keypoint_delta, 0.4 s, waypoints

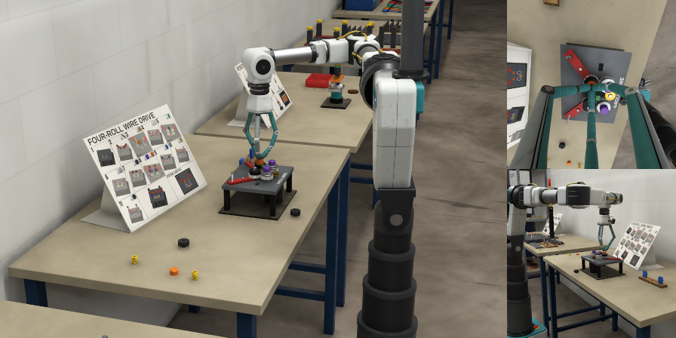R 16 780 2210, 0 100 0, 76 0 -65, 2, tips 0 -9 198, 7 4 198, -5 3 197. Base. Camera 927, 0 35 94, 100 1 0

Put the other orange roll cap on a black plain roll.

R440489368473500506529500494t500488502i512506502m487508502 B500500500
